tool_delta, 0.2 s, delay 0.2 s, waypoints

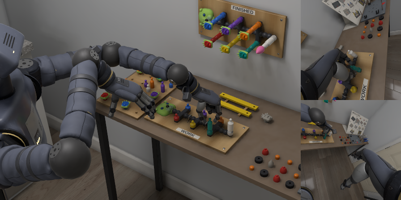R -116 881 1168, 0 100 0, 100 0 5, 96, tips 15 -12 123, 21 106 124, 4 106 125, -13 107 122, -28 104 102. L 137 1119 1414, 1 100 -1, -100 1 -6, 12, tips 15 -28 124, 16 -67 125, 6 -43 73, -10 -41 63, -22 -40 57. Base. Camera 1205, -4 58 81, 100 7 0

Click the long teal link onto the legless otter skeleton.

R500500500 L500499494500500500498t500497500i500504500m500500501r500500503l500500501 B500500500
